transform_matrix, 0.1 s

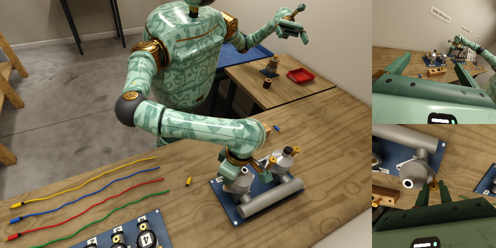R 557 -318 146, 0 1 -100, 15 -99 -1, 25. L 379 327 333, 63 -78 -7, -76 -63 16, 110. Base. Camera 656 -627 701, -47 49 -74, 70 71 3
right matrix: 0.989 0.149 0.005 0.557 0.149 -0.989 0.013 -0.318 0.007 -0.012 -1.000 0.146; gripper: 0.025
left matrix: 0.170 -0.760 0.627 0.379 0.049 -0.629 -0.776 0.327 0.984 0.163 -0.070 0.333; gripper: 0.110
base: 0.000 0.000 0.000

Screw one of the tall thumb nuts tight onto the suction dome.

right matrix: 0.931 -0.365 0.008 0.557 -0.366 -0.931 0.017 -0.319 0.001 -0.018 -1.000 0.147; gripper: 0.023
left matrix: 0.169 -0.761 0.627 0.379 0.049 -0.629 -0.776 0.326 0.984 0.162 -0.070 0.333
